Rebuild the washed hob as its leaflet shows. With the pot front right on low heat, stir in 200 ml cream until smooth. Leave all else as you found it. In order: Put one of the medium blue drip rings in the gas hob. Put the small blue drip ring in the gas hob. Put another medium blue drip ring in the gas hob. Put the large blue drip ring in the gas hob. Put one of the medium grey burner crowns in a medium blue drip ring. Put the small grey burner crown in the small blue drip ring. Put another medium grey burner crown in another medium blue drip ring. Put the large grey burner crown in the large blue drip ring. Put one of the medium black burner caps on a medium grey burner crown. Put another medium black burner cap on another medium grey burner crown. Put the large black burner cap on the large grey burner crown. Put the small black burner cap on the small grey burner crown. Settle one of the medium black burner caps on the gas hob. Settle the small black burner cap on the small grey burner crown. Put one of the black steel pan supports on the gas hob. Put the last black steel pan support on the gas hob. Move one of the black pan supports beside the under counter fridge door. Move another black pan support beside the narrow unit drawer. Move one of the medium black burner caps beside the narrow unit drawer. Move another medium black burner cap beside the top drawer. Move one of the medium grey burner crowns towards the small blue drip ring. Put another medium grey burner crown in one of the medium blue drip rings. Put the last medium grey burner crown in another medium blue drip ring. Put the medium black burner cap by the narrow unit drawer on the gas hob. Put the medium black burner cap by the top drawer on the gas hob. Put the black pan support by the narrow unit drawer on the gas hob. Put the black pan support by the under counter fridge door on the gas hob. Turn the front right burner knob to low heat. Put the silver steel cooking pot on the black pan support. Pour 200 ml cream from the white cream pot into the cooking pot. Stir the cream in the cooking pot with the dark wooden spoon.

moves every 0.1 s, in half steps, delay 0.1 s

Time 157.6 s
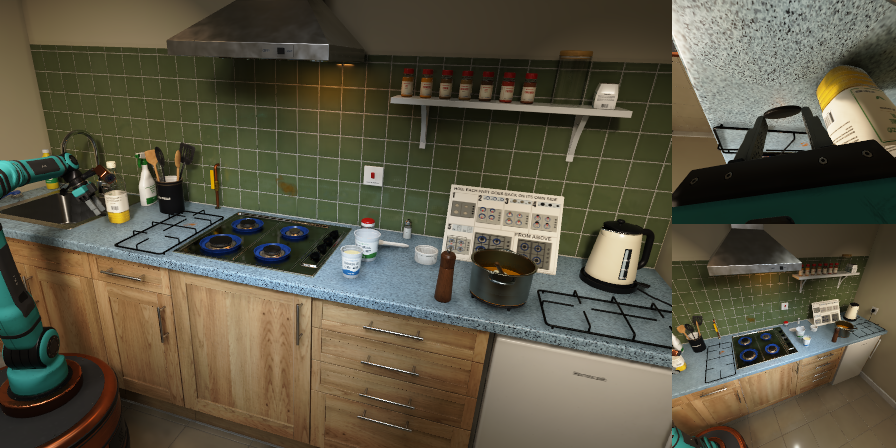C521 R259662683545589506480503598049

R633494463496480524500
R632494469496480524500
R635494472497480522500
R652494478499488512500
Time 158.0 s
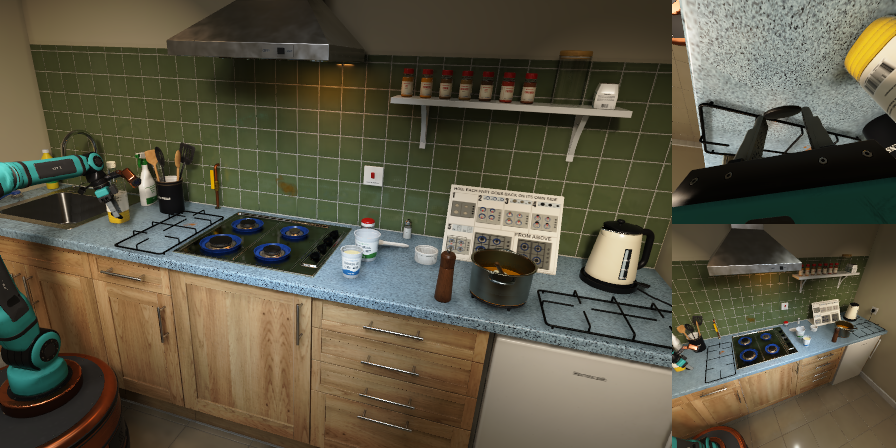C521 R280661677531595508468502595049

R673494484500498500500
R689494494501508490500
R699496503501514482500
R701498512502516478500
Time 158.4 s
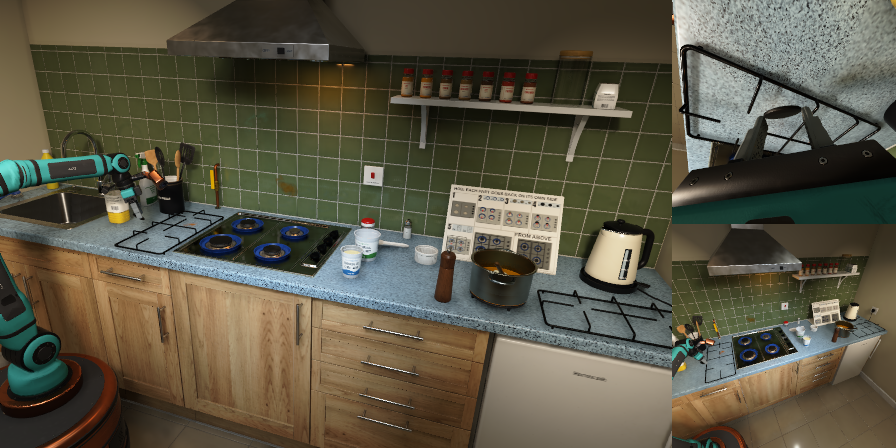C521 R306661674526596509464500593049

R704498518502518476500
R703498522502518476500
R702498524504518476500
R702498524504518476500
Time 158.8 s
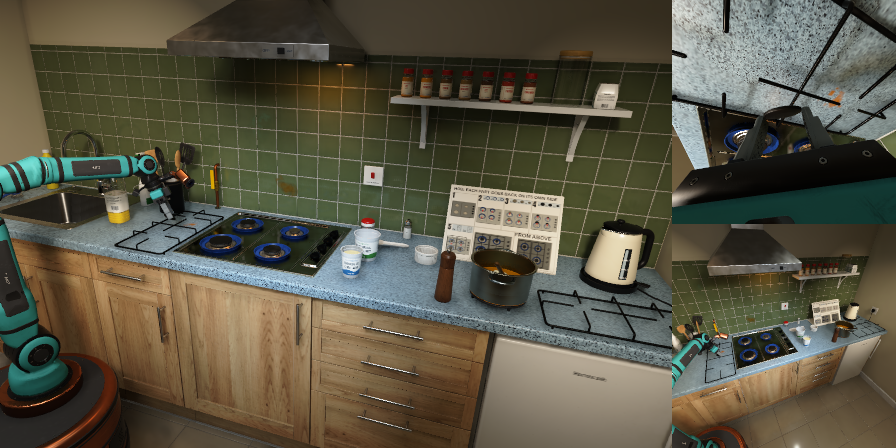C521 R338661677537593508473503596049

R703498522504518476500
R702498524502518476500
R702498524502518476500
R702498524502518474500
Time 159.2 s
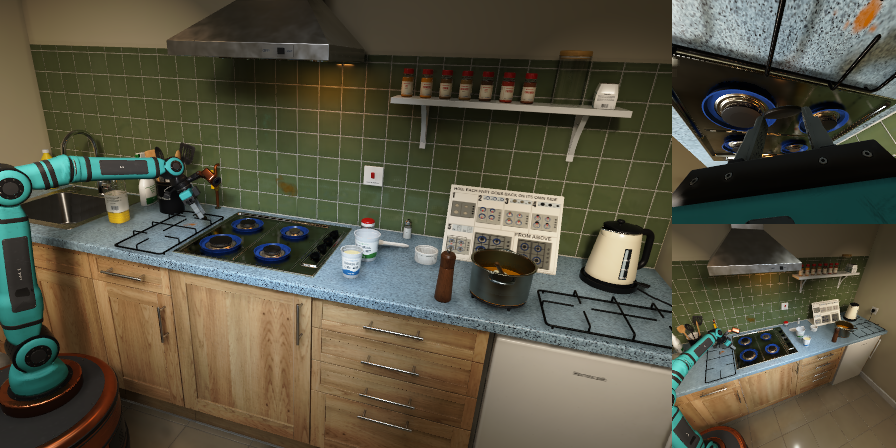C521 R370661680548588505483504598049

R702498524502516474500
R700498524504518476500
R700496524504518476500
R700496526504518476500
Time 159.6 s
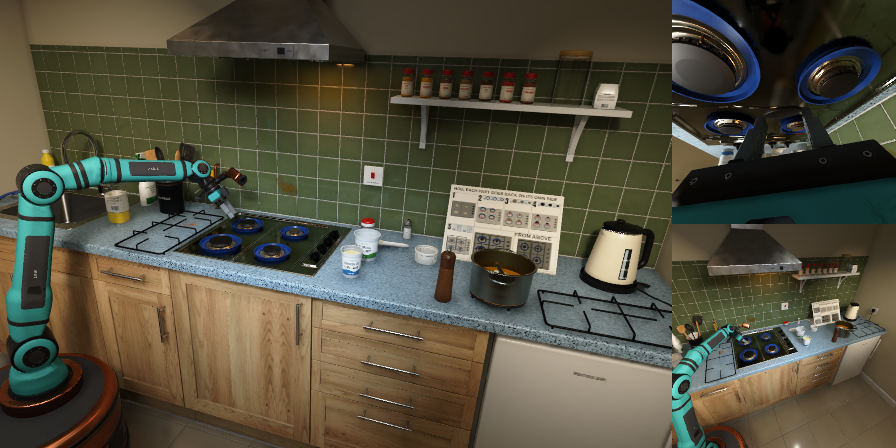C521 R402661684559581501492504600049

R700496524502518476500
R700498524502516476500
R698498523502516476500
R682500521504516476500
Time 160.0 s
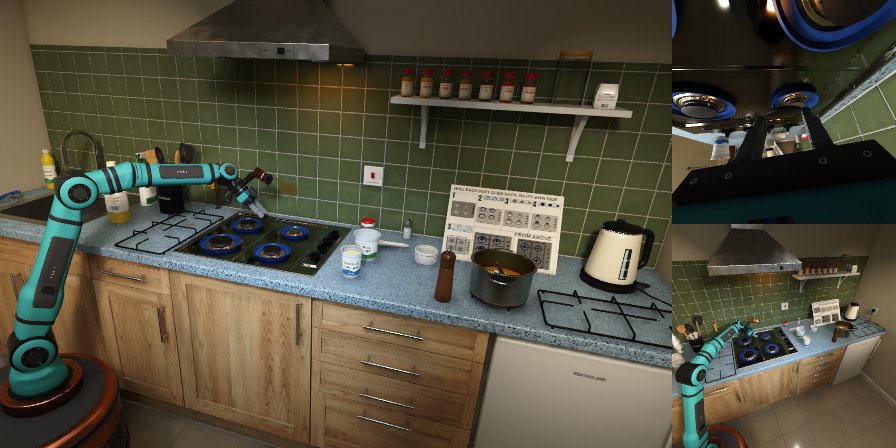C521 R434660688568574497502503600049

R660506520503516478500
R612518516
R565530510501506490500
R528526505
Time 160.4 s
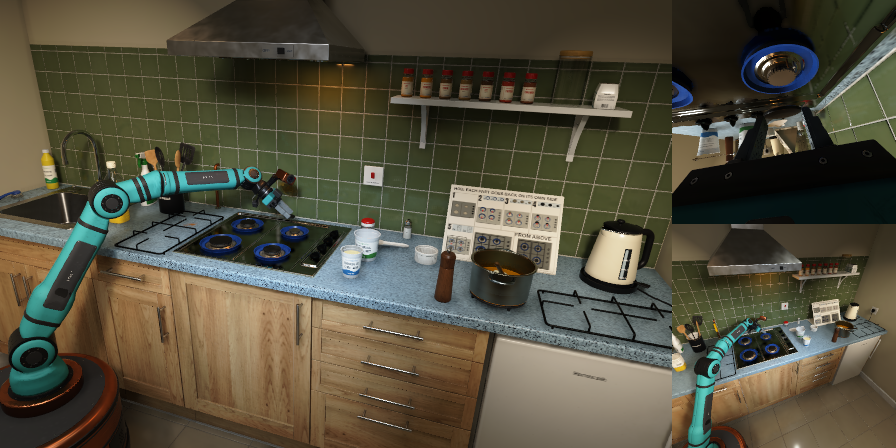C521 R460662691574566492510500599049

R508514502
hold
hold
hold
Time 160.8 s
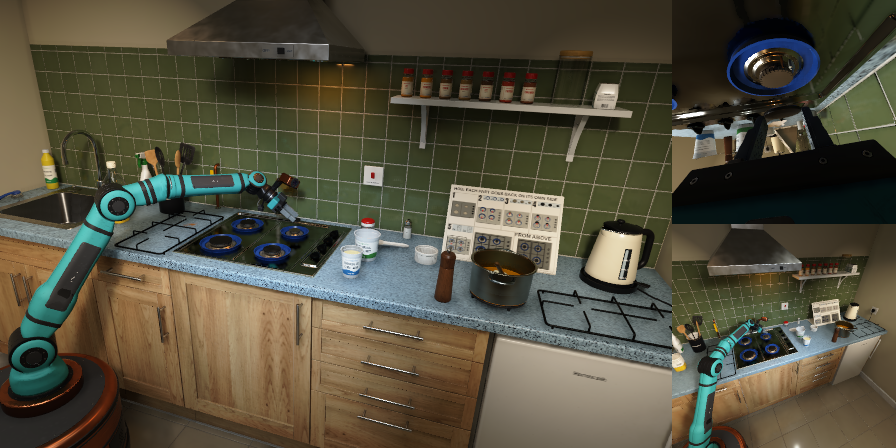C521 R464665692576564491511500599049

R498498500
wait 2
R496496501
R493496502
hold
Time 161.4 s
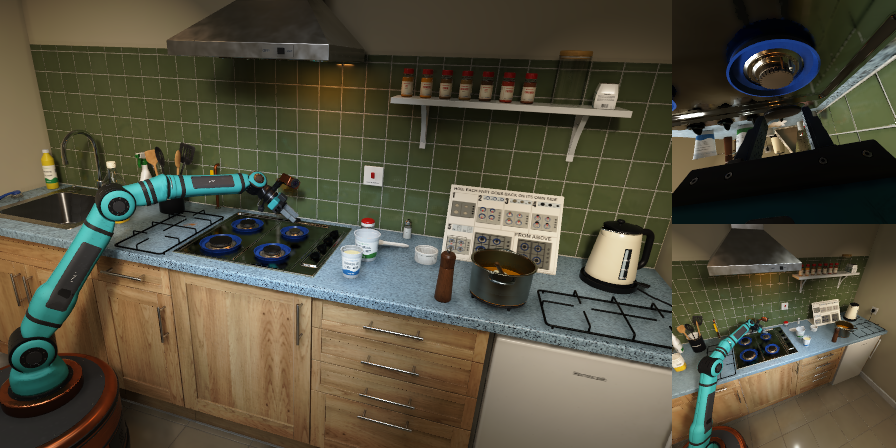C521 R464665692576565491511500599049

hold
hold
R499506498
R499516498
R501532496
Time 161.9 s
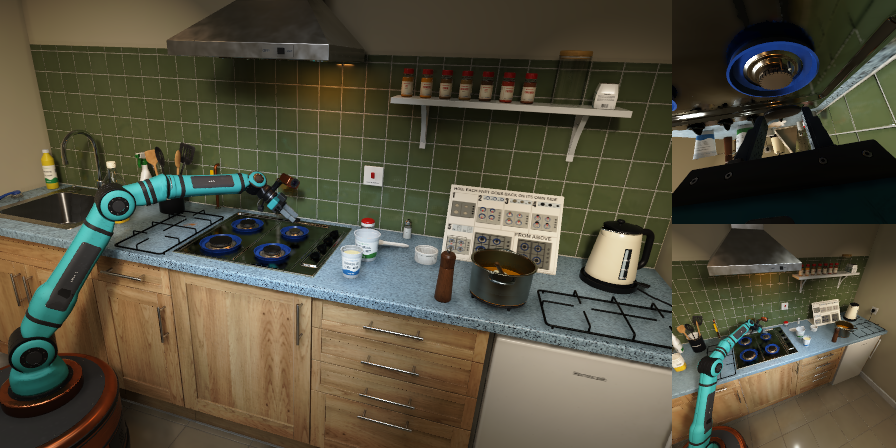C521 R464666692576564491511500599049

R503540497
R503542497
R500536498
R498528500
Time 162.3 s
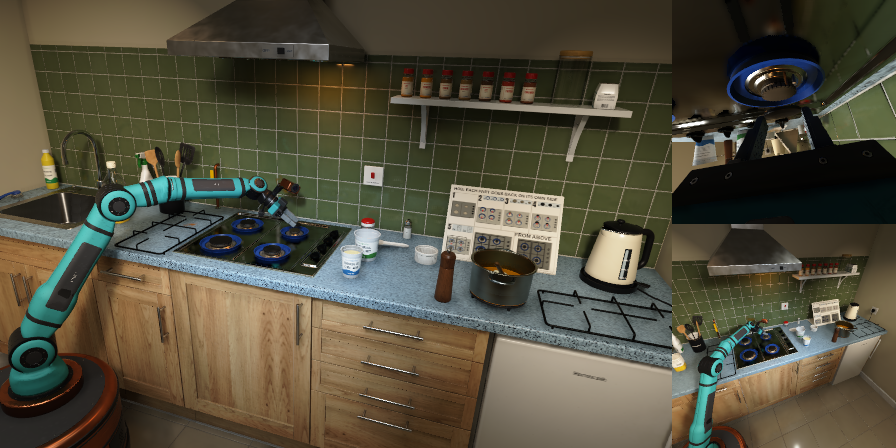C521 R465672691576565491511500599049

R496522499
R496514499
R496506499500500498510
hold
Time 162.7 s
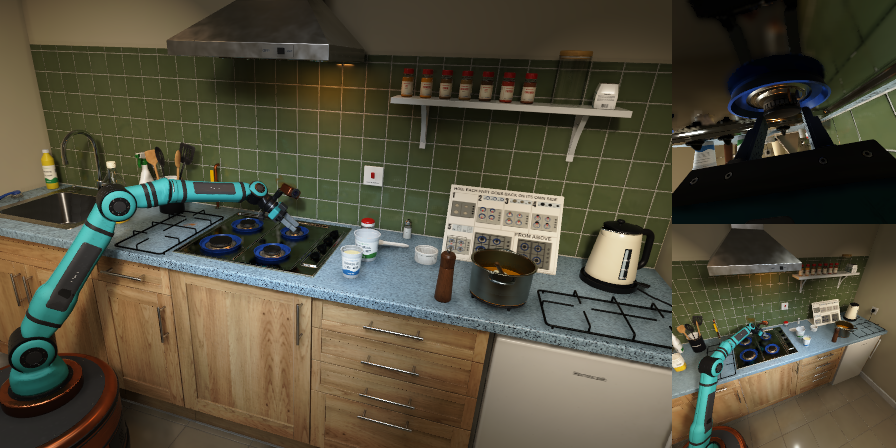C521 R465677691576564491511500599049

R498498500
R498496500500500500500
hold
hold
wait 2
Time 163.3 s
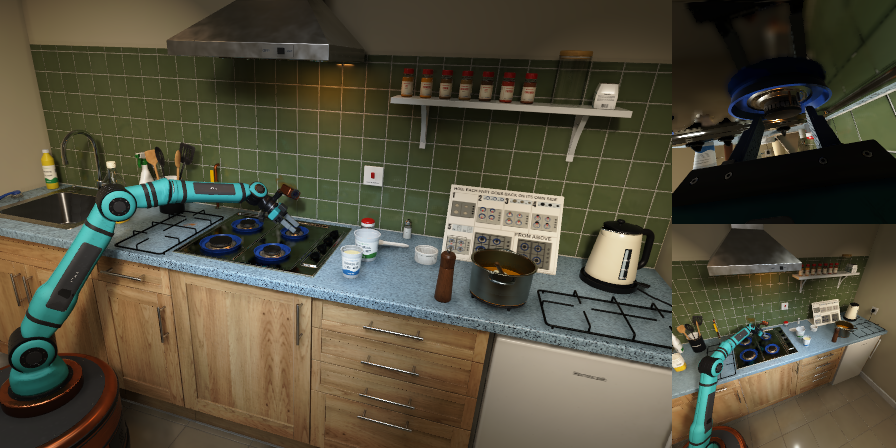C521 R465677691576564491511500599059

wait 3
R485486500
R470476503
R446466503499498504500
R421462501498494508500
R387466496498490518500
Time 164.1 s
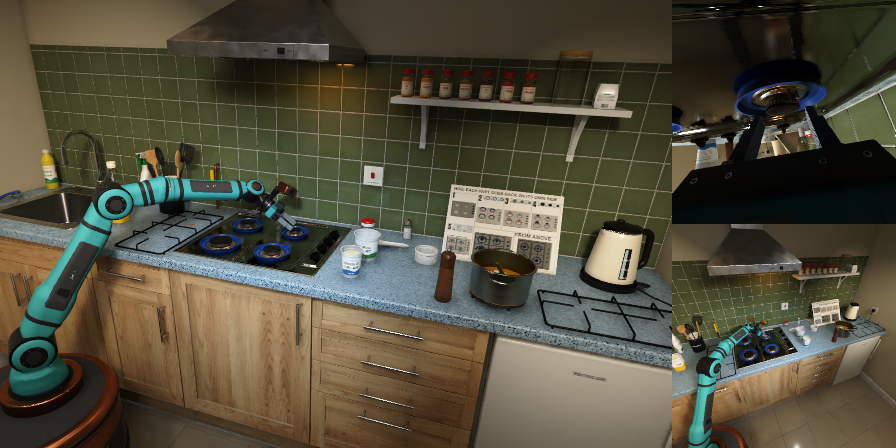C521 R460674692576565492511500599059

R355470492496484526500
R329474490496480534500
R315476488493478537488
R309476487494476540500
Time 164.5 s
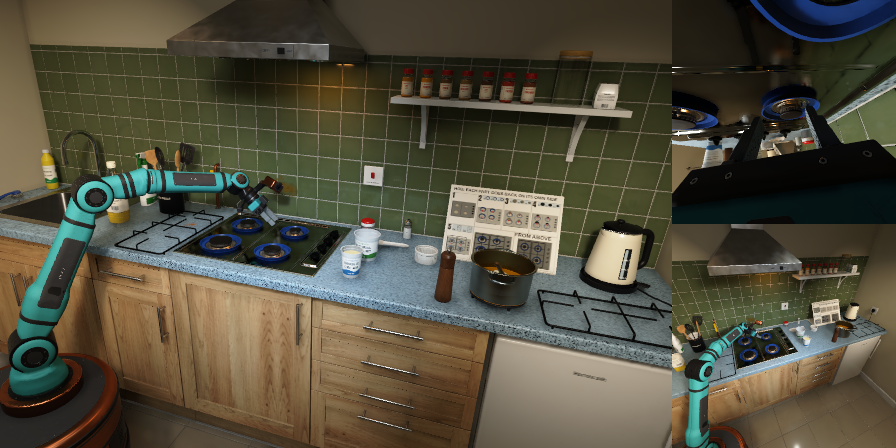C521 R438670691567574496502503600059

R307476486494476540500
R306476486494476540500
R306476486492476539500
R303476487492476541500
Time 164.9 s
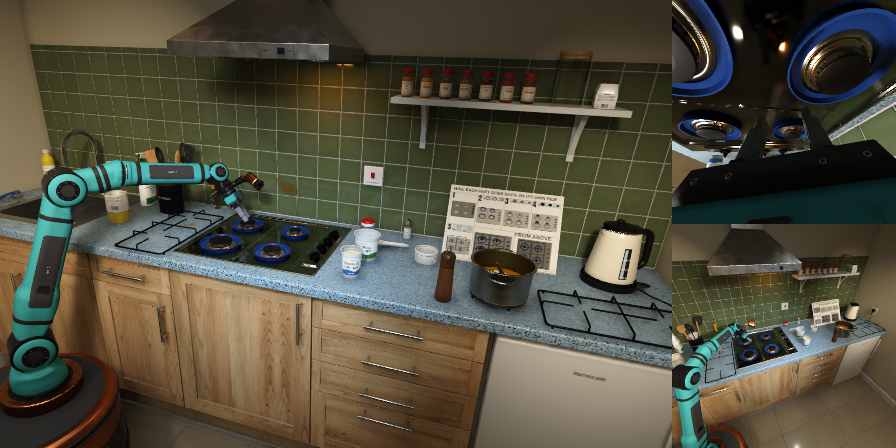C521 R407666689550586501488506599047

R304474486492474541500
R304472486494476542500
R304472484494476542500
R304472484494476540500
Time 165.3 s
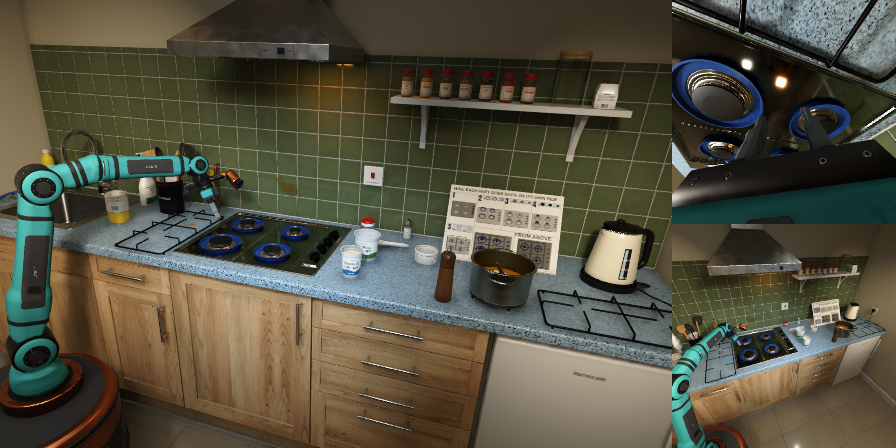C521 R377662686531595502473506596047

R308472485494476540500
R322474484495478538500
R345476486494480533500
R381482489496484526500
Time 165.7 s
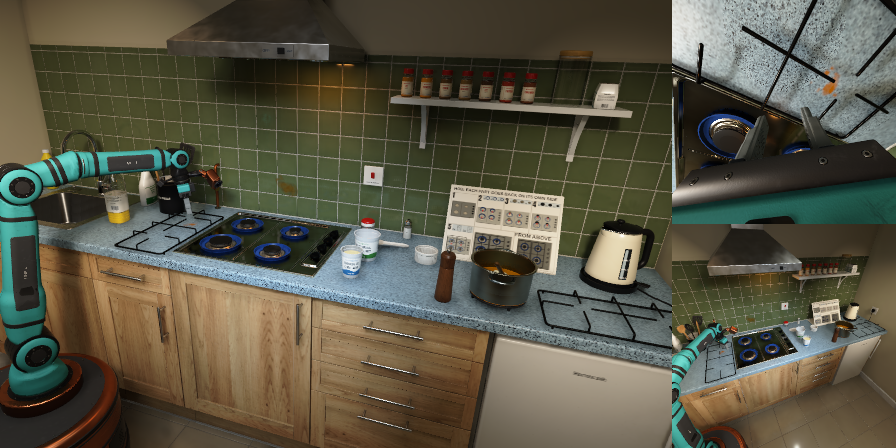C521 R347658684511599502460502592047

R415486493498490518500
R452492496497494512500
hold
hold
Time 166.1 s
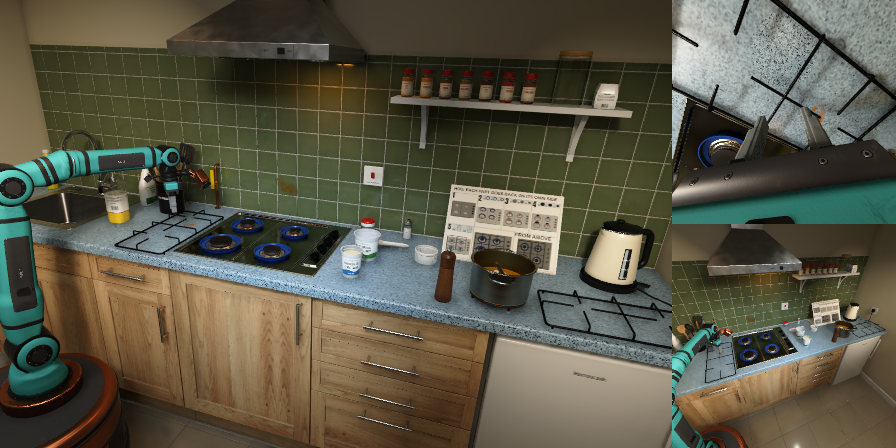C521 R334657683501600500455500589047

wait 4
R499498498
hold
hold
R512500503502504500539
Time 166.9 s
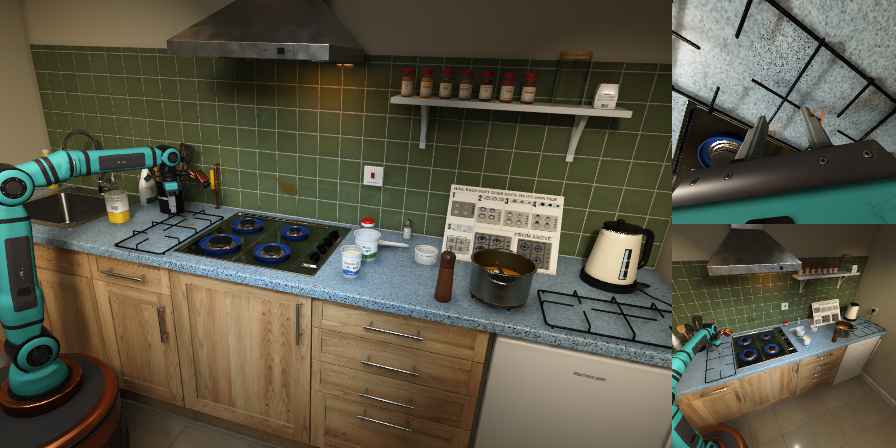C521 R333657683500600500454500589047

R527502509502510500500
R555506518500518500500
R581510529500526500500
R612514539500534500500
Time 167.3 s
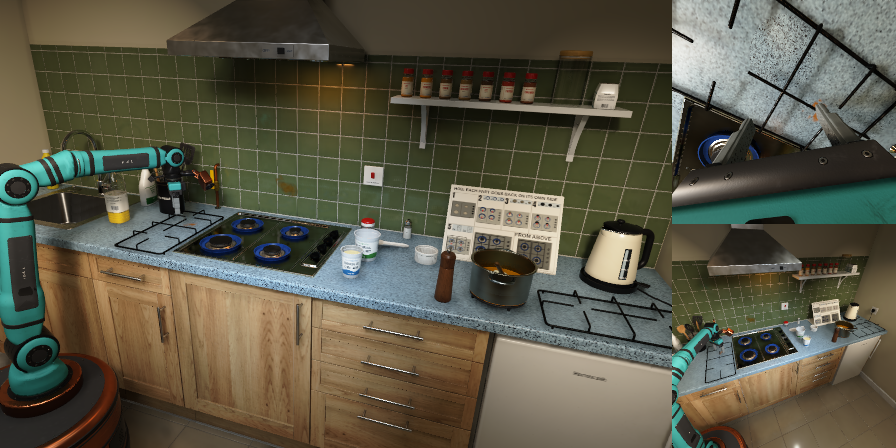C521 R338657685500600500460500592086

R632518548500540500500
R648520552500546498500
R655520556500548498500
R659520555500548498500
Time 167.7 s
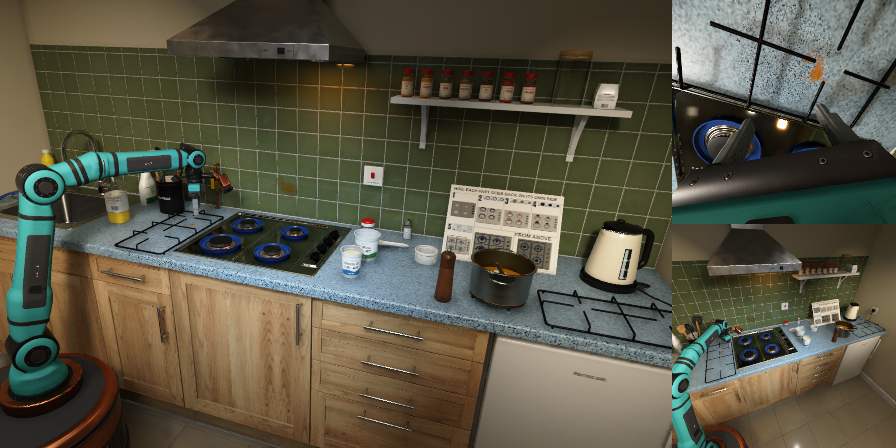C521 R360660693500600500481500598086

R659520555500548500500
R658522554500548500500
R653522555500548500500
R638520549500544498500
